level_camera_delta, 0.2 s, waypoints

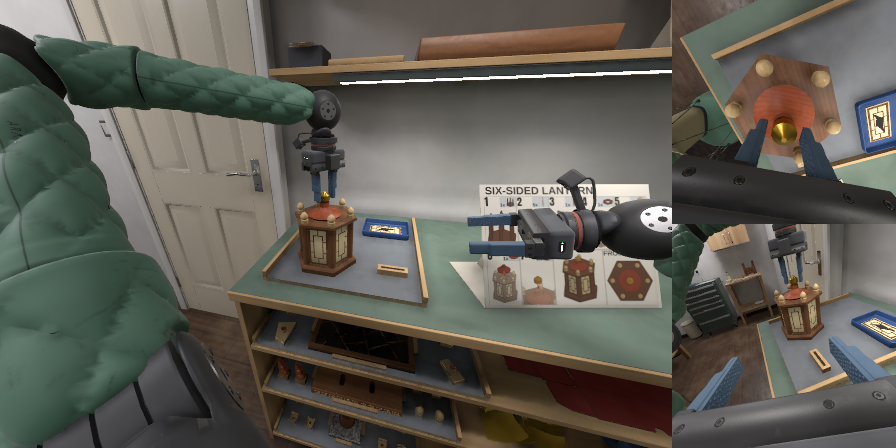R 268 203 381, -86 26 43, 45 0 89, 110. L -32 196 595, 0 100 -1, 73 1 68, 42. Base. Camera 419, 0 43 90, 100 0 0

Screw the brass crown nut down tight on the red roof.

R500500500500500500500 L500500501500446500500 B500500500
